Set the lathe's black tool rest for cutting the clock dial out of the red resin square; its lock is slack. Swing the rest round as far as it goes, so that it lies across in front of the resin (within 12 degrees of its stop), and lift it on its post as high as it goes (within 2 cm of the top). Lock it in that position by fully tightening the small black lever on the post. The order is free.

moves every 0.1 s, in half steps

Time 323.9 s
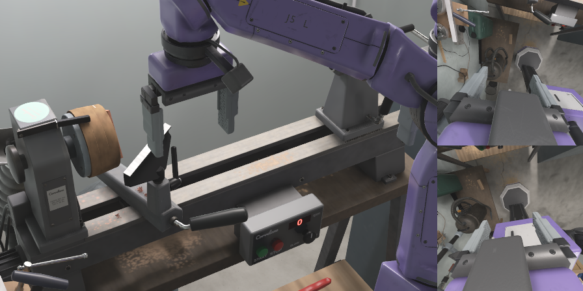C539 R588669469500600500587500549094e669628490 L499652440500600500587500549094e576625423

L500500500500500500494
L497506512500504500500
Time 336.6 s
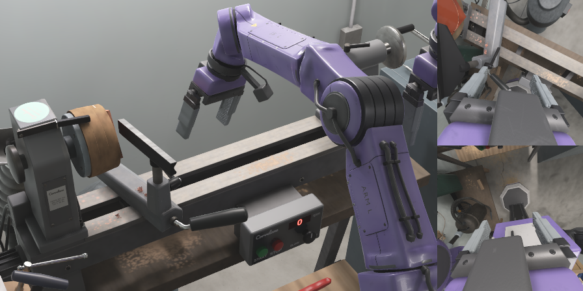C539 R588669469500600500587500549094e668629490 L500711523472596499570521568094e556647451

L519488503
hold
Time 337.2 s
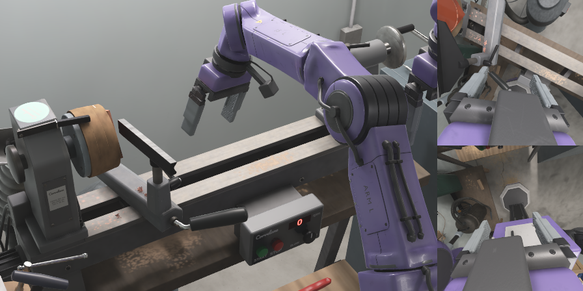C539 R588669469500600500587500549094e668629490 L503710523473596499570521568094e557646450

hold
hold
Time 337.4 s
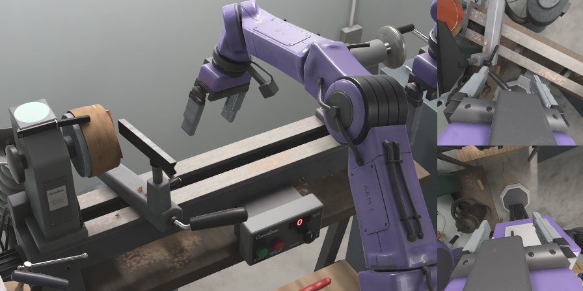C539 R588669469500600500587500549094e668629490 L503710523473596499570521568094e557646450

hold
hold
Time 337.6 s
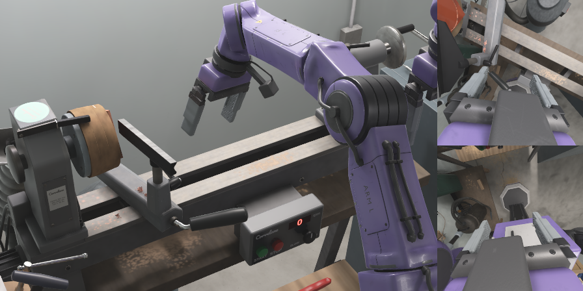C539 R588669469500600500587500549094e668629490 L503710523473596499570521568094e557646450

done
